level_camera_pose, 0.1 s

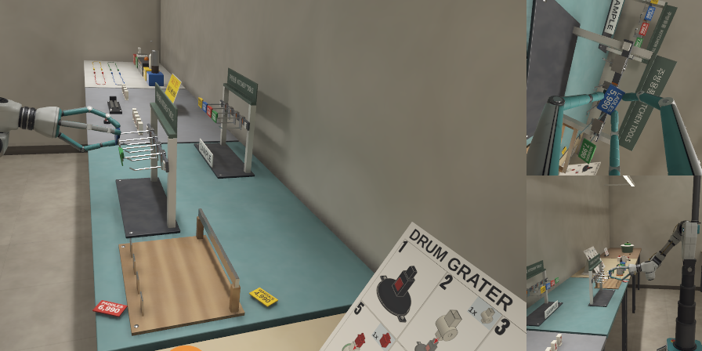R -382 375 1181, 91 20 36, 25 -96 -10, 37, tips 0 -29 199, 20 12 198, -19 12 198. Base. Camera 589, 3 37 93, 100 -9 0
R405594545591520536525404490037t500500500i500500500m500500500 B500500500

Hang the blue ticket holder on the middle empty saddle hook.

R404594546592514536518402493022t500513497i500493499m502490498
